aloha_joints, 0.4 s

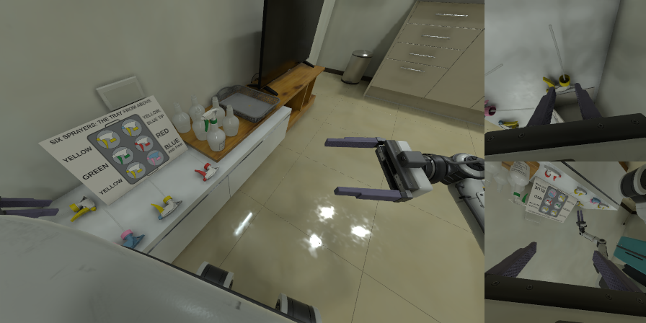R joints 38 36 -26 78 -50 89 -87, 464 -109 694, -20 98 -7, -96 -21 -16, 128. L joints -45 51 65 56 91 -77 92, 171 755 461, 51 -7 -86, 29 95 10, 44. Torso joints 28. Base. Camera 145 25 995, 63 21 -74, 32 -95 0
[-0.779, 0.897, 1.126, 0.979, 1.590, -1.347, 1.598, 0.34, 0.670, 0.620, -0.448, 1.357, -0.875, 1.559, -1.512, 1.00, 0.028, 0.000, 0.000, 0.000]

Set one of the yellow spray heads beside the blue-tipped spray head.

[-0.748, 0.896, 1.089, 0.970, 1.579, -1.320, 1.597, 0.34, 0.670, 0.620, -0.448, 1.356, -0.875, 1.559, -1.512, 1.00, 0.028, 0.000, 0.000, 0.000]
